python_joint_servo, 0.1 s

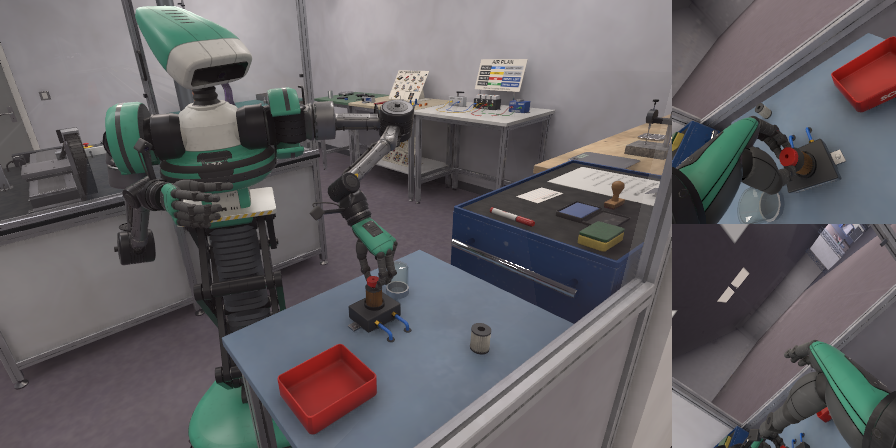R joints 7 10 -20 137 33 -47 73, 419 37 353, 16 99 -4, 98 -15 8, 96, tips 15 -12 123, 21 106 124, 4 106 125, -13 107 122, -28 104 102. L joints 85 82 -102 127 39 -71 91, 424 336 103, 0 -3 -100, -85 -53 1, 19, tips 15 -30 124, 23 -68 125, 5 -62 124, -10 -43 56, -22 -41 51. Torso joints 330. Base. Camera 1205 127 611, -90 15 -41, 20 98 -7
right.servo_j([0.128, 0.169, -0.350, 2.394, 0.583, -0.827, 1.273])
right.gripper.move(0.096)
right.move_thumb(0.015, -0.012, 0.123)
right.move_index(0.021, 0.106, 0.124)
right.move_middle(0.004, 0.106, 0.125)
right.move_ring(-0.013, 0.107, 0.122)
right.move_little(-0.028, 0.104, 0.102)
left.servo_j([1.492, 1.439, -1.783, 2.222, 0.688, -1.231, 1.583])
left.gripper.move(0.019)
left.move_thumb(0.015, -0.030, 0.124)
left.move_index(0.023, -0.068, 0.125)
left.move_middle(0.005, -0.062, 0.124)
left.move_ring(-0.010, -0.043, 0.056)
left.move_little(-0.022, -0.041, 0.051)
torso.move(0.330)
base.move(0.000, 0.000, 0.000)

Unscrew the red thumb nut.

right.servo_j([0.130, 0.169, -0.349, 2.392, 0.584, -0.827, 1.272])
left.servo_j([1.461, 1.241, -1.727, 2.130, 0.779, -1.606, 2.028])
left.gripper.move(0.004)
left.move_thumb(0.020, -0.054, 0.115)
left.move_index(0.021, -0.051, 0.120)
left.move_middle(0.006, -0.054, 0.120)
left.move_little(-0.021, -0.041, 0.052)
